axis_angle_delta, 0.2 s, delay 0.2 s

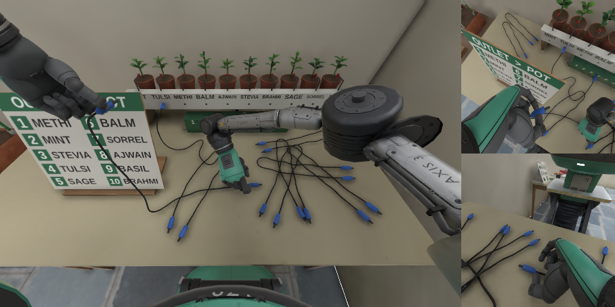R 400 -60 27, 3 -49 -87, -100 -4 -1, 14, tips 17 27 106, 17 68 108, 6 43 74, -10 40 66, -21 39 60. L 398 242 301, -10 -65 -75, -46 -63 62, 0, tips 19 -37 106, 19 -60 107, 7 -45 62, -10 -44 56, -23 -42 51. Base. Head 0 43. Camera 136 1 490, 64 0 -77, 0 -100 0

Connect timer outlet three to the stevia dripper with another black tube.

right position: -0.2 -1.9 -2.6; rotation: 1.00 -0.02 0.00 0.5; gripper: 1.4; thumb: 0.0 0.0 0.1; index: 0.0 0.0 0.0; middle: 0.0 0.0 0.0; ring: 0.0 0.0 0.0; little: 0.0 0.0 0.0
left position: 0.0 0.0 0.0; gripper: 0.0; thumb: 0.1 -0.9 -0.4; index: 0.1 0.9 -0.4; middle: 0.0 0.0 0.0; ring: 0.0 0.0 0.0; little: 0.0 0.0 0.0
base: 0.0 0.0 0.0
